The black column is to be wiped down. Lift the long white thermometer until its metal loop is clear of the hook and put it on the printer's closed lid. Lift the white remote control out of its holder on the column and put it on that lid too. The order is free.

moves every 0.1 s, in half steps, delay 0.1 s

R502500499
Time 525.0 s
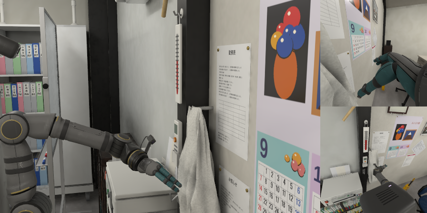C508 R511586477578562492510475404081t513490603i518589604m503590605e397547488

R498492504501500497500t500506501i500494501m500494500
R490478511503498493500t500508501i500491501
R480456524507496484500t500511503i500493502m500495500
R470436538509494477500t500503500i500499500
R464418548512492471500t500502500i500499500
R463406557515492467500t500511500i500492500m500496500
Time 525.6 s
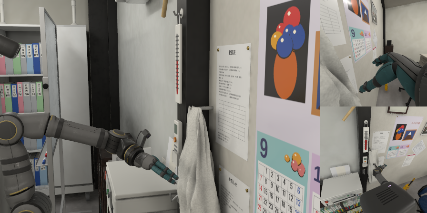C508 R508580481583556495510478403071t513499606i518581606m503584605e391547488

R466400559515490464500t500499499i500500499m500497500
R471398563514490463500t500503500i500499500
R477398564514490463500t501514499i500491500m500493500
R482398566515490464500t500497500i500501500m500498500
R489398569517490463500t500494499
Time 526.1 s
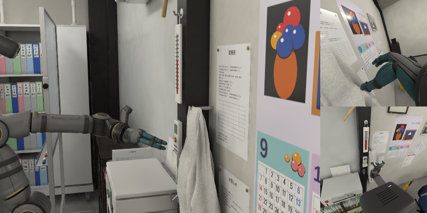C508 R501558494594533506512485402059t513506605i518576606m503579605e381550486

R496398569517490463500i500506499m500502500
R502400570516490462500
R506400570514492463500
R510400572514492463500
R512400571514490463500
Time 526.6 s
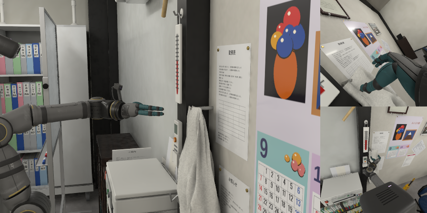C508 R500535509599505515516493401066t513500604i518579605m503579605e384549487

R513404570515490464500
R513408565514490465500
R511424555512492471500
R510442541509494477500
R506464525505496485500
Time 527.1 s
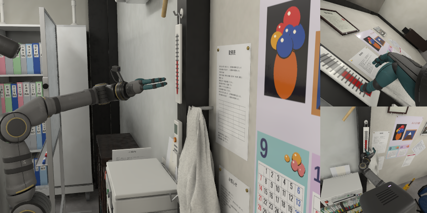C508 R502513525595477521521500402066t513500604i518579605m503579605e397547491

hold
hold
R502498499
hold
Rt500502500i500499500m500499500
R514498500i500498500
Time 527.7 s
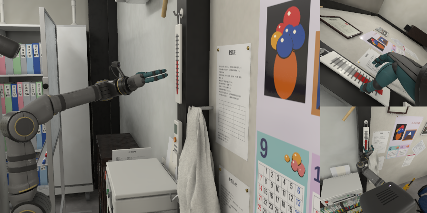C508 R502510527594472521522500402066t513500604i518579605m503579605e399546491

R531492504
R551488510m500499500
R565484513
R562484513
R550486511
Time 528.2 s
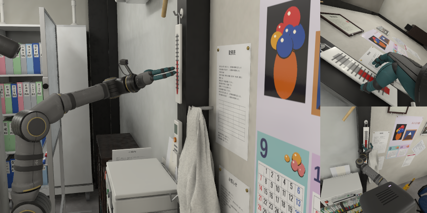C508 R511508529594473521522500402063t513502604i518577605m504578605e407546493

R532490506
hold
hold
Rt500502500i500498500
Rt500506500i500494500m500495500
Rt500506500i500494500
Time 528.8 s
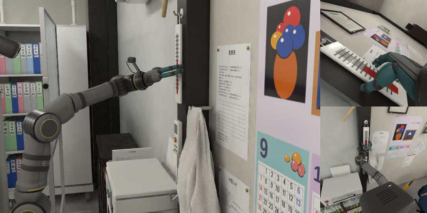C508 R516506531594473521522500402063t513502604i518577605m504577605e414547494

Rt500506500i500494500m500495500
Rt500505500i500494500m500495500
Rt500505500i500495500m500495500
Rt499500500i500500501m500495500
Rt500502500i500499500m500500499
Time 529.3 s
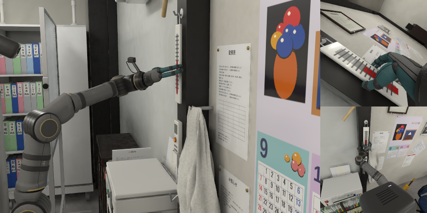C508 R516506531594473521522500403049t513508604i518569605m504570605e414547494

Rt501516499i500490499m500496499
Rt502529495i500482497m500492498
Rt502536491i499478496m500488498
hold
Rt503535490i499476495m500487498
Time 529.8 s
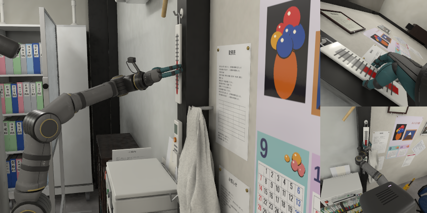C508 R516506531594472521522500403046t513510605i517569605m503569605e414547494

Rm500487497
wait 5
R504500495
hold
hold
hold
R502498499
R501492497
R501482497
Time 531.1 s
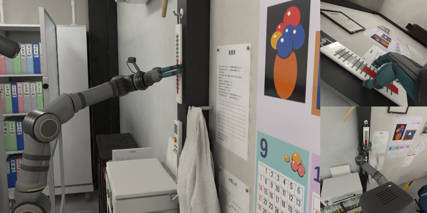C508 R516506530594473521522500403046t513510605i517569605m503569605e414547494

R498476497
R496474498
R490478495
R481486493
R466492491
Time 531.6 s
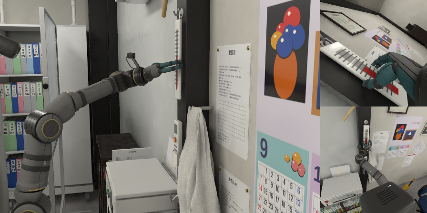C508 R515502530594473521522500402046t513510605i517569605m503569605e415547495

R455496488
R444498486
R443498484
R459498488
hold
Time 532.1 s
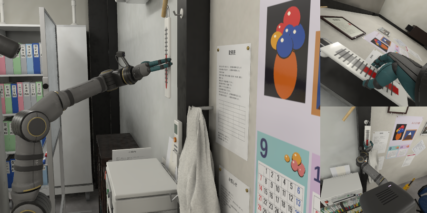C508 R505501528594472522522500403046t513510605i517569605m503569605e405546493

R498500497
hold
hold
R500510504497496502500
R500522512492492505500
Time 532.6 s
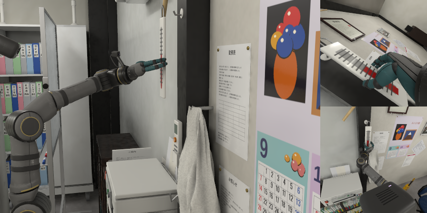C508 R503501527594473521522500403046t513510605i517569605m503569605e402546492

R498542523483486511500
R496556531476482515500
R496568538471476518500
R496574543469474522500
R496576543469472522500
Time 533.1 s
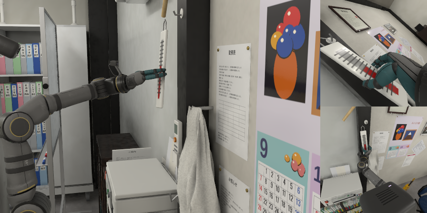C508 R502512534592485536535488407046t513510605i517569605m503569605e396547491

R497576544467472523500e465506494
R497576544468472520500
R497576544468474520500
R498578546468472520500
R498576546466472521500
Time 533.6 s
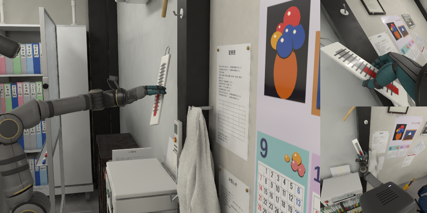C508 R500529545583510554555474421046t513510605i517569605m503569605e389548489

R498578546467472523500
R497576547467474523500
R498576546469472522500
R498576546468472520500
R499576548468472520500
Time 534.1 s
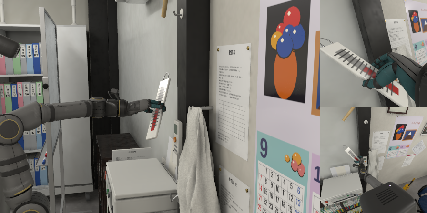C508 R499546555567536564574467441046t513510605i517569605m503569605e390548487

R499576548466472521500
R500576549466472521500
R498578549468472520500
R499578550468472520500
R499578550468474520500
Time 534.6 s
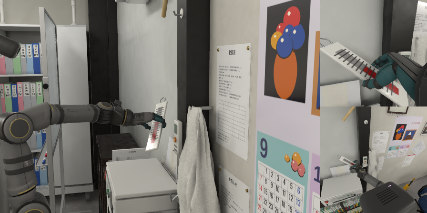C508 R497566567545563564589468468046t513510605i517569605m503569605e398546487

R499576550466472521500
R499576550468472520500
R499578550468472520500
R499578550468472520500
R499578550468472520500
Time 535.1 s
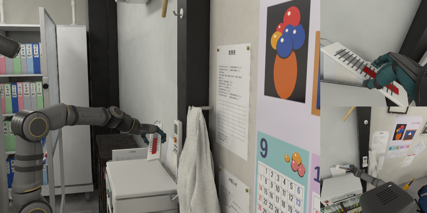C508 R496581577524581554597477491046t513510605i517569605m503569605e407546492

R499578550469472522500
R499584550469474522500
R499590550470474519500
R499594543473478517500
R499594536480482513500
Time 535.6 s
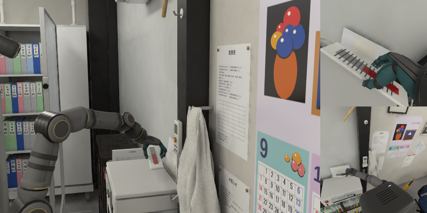C508 R495600588502594535599493515046t513510605i517569605m503569605e420549501

R499584524486488509500
R500570514492492505500
R500552507
R499536503
R500520500
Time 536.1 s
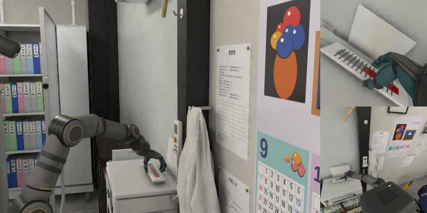C508 R494616592494596527597500522046t513510605i517569605m503569605e428554508

R501508497
hold
hold
Rt501527494i500482497m501491499
R501500497t500509499i500494500m500497500
Rt500499500i500501500m500501500
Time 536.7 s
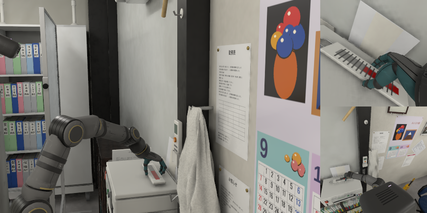C508 R494618592494596527597500522046t513510605i518569605m504569605e429554508

Rt500499500i500501500
Rt500499500i500502500m500502500
Rt500499500i500503500m500503500
Rt500495499i500506500m500507500
R502498499t500489499i500510500m500514500
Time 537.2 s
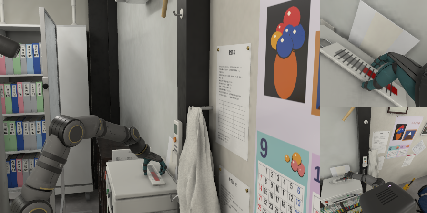C508 R494618592494596527597500522052t513507605i518572606m504571605e429554508

Rt500492500i500507500m500515500
Rt500496500i500503500m500512500
R501490497m500503500
R501474494t500501500m500496500
R503450486498498497500t500501500m500493500
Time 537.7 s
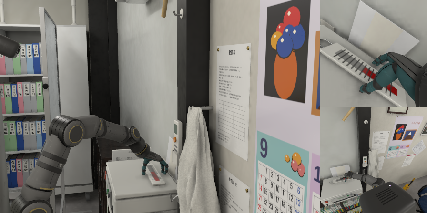C508 R494616592494596527597500522071t513499604i518580606m504585605e428554508

R504428476494492487500m500494500
R506420468490486476500
R503428463486482466500
R502444461484482460500
R502458461483480459500
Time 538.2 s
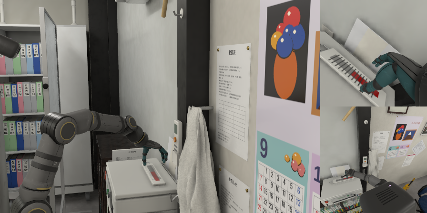C508 R495603586506598521594488530068t513499604i518580606m504579605e424551504

R502466461483480459500
R503470460483480459500
R503470460484480460500
R502472461484480460500
R502472461483480461500
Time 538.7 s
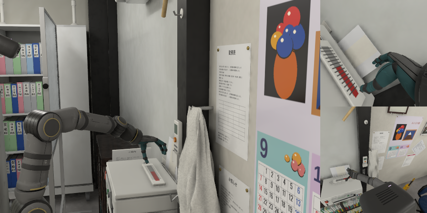C508 R496596578534593512581465546068t513499604i518580606m504579605e414547497

R502472458482478460500
R504470457480478461500
R504468455481476462500
R505466452480476465500
R506464449480474465500
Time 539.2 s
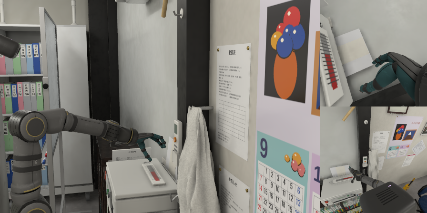C508 R498589569558581508559451564068t513499604i518580606m504579605e405546491

R507464448477474467500
R506462446475472468500
R509460443474470474500
R508458438472468478500
R511456434469468481500e482506468
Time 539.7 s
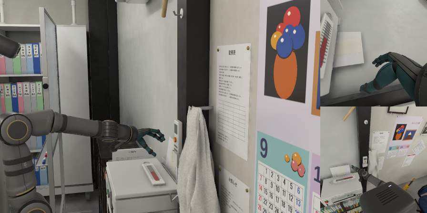C508 R499580558573567509533453582068t513499604i518580606m504579605e397546484

R512454433468468483500e483506480
R512452433467468485500
R511450431468468487500
R511450431466468488500
R511450431466468488500
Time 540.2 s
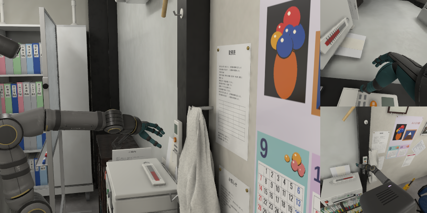C508 R501570544579560513506472596068t513499604i518580606m504579605e394548479

R512452433466468488500
R513454438468468487500
R511460446472472489500
R508468457479478492500
R505480471487486494500
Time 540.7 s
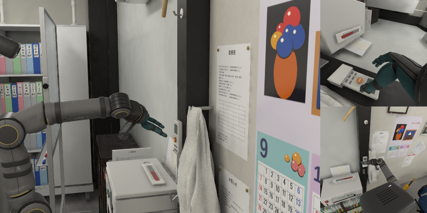C508 R503560531581557517482496598068t513499604i518580606m504579605e397547480

R504490483493494497500
hold
hold
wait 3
R501500502
R502498503
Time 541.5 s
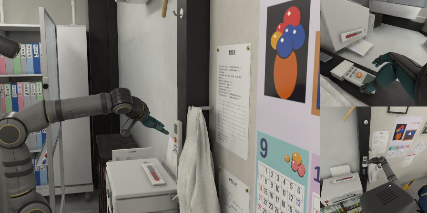C508 R504558528581556518478500598068t513499604i518580606m504579605e399547481

hold
hold
hold
R513506501t500502500i500499499m500498500
R524514504t500504500i500499500m500499500
R538526507t500510501i500496501m500497501
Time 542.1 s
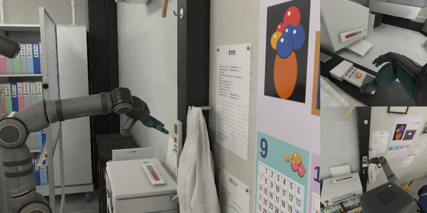C508 R504558529581556518478500598067t513500604i518579605m504579605e399547481

R547532511500498500500t500501500i500498500m500499500
R547532511t500498500i500499500
R541528509
R532522506
R524516504
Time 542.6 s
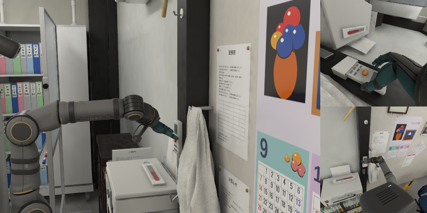C508 R512564531581556519477500597062t512502605i518577606m504577605e406546485

hold
R507504500
hold
Rt500503500i500499500m500497500
Rt500505500i500496500m500495500
Rm500495500
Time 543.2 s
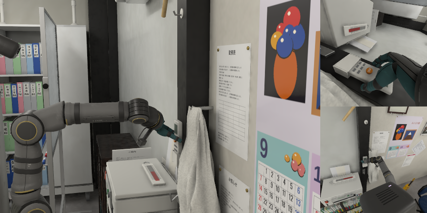C508 R515566532581556519477500597062t512502604i518577606m504577605e409546486

Rt500505500i500496500m500495500
Rt500504500i500496500m500495500
Rt500504500i500496500m500495500
Rt500504500i500496500m500495500
Rt500499500i500496500m499500500
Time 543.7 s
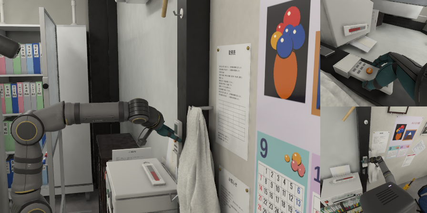C508 R515566532581556519477500597048t513509605i518570606m504569605e409546486

Ri500496500m500501500
Rt500505500m500498500
Rt501520498i500490499m500493499
Rt502532493i500482497m500489498
Rt503535490i499479495m500488497
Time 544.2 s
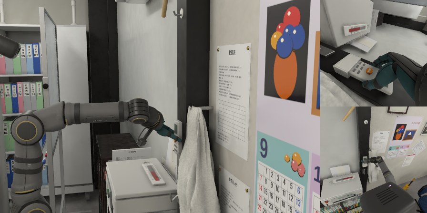C508 R515566532581556519477500597045t513510605i518568606m503568605e409546486

Rt503535490i499477494m501486497
hold
hold
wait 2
R502484499
R502466499
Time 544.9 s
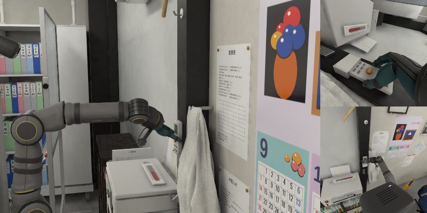C508 R515566532581556519477500597044t513511605i517567605m504567605e409546486

R502448499
R502438499
R499440498
R496448498
R482464495
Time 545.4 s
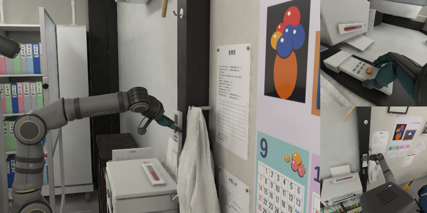C508 R515556532581556519477500597044t513511605i517567605m504567605e410546487

R469476491
R455486488
R452492488
R466496491
R482498495
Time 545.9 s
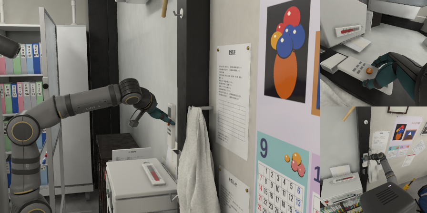C508 R509551530581556519477500597044t513511605i517567605m504567605e405546484

hold
hold
R502500499
R502500499501500502500
R499504503505502504500
R496508505511502507500
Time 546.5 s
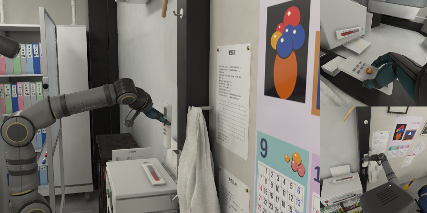C508 R506551530581556519477500597044t513511605i517567605m504567605e403546483

R490516511522504512500
R486522516531504519500
R482528521537506521500
R482530523541506524500
R482532523541506524500
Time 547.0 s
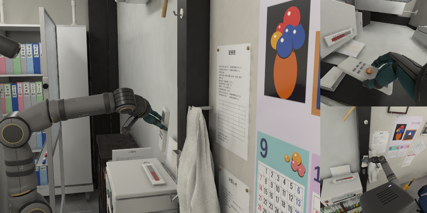C508 R503555533575560527482479596044t513511605i517567605m504567605e401547481

R482532523542506525500
R482534523540506527500
R482534523539508528500
R482534523537508529500
R482534523535508530500
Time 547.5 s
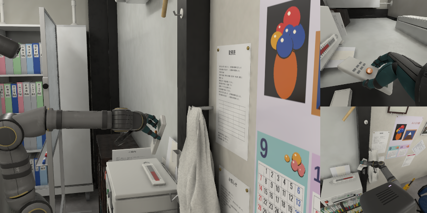C508 R499563539565563543493449586044t513511605i517567605m504567605e397547478

R480534524535510532500
R481534526533510534500
R481534526530510536500
R481534526528510537500
R481536526526510541500
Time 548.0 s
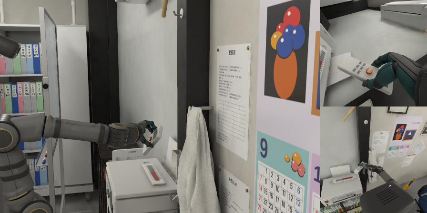C508 R493571546551566555517429569044t513511605i517567605m504567605e394548475

R481534526524512542500
R481534526521512541500
R481534526519512542500
R481534526518512543500
R479536527516512544500
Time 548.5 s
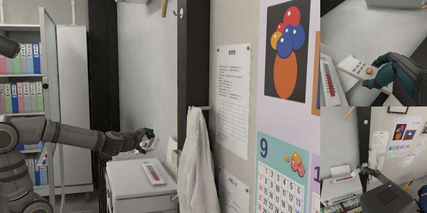C508 R488579552535570562545429555044t513511605i517567605m504567605e394548474

R480536529512514545500
R479538530509516544500
R478538533506518543500
R478540533504518545500
R478540533500518545500
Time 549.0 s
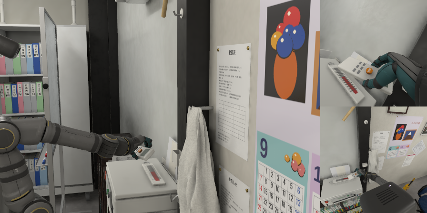C508 R483587559519574564572445543044t513511605i517567605m504567605e394548475

R478540533497518544500
R475538535494518544500
R476540534492520543500
R477548536490520544500
R479556534490520544500
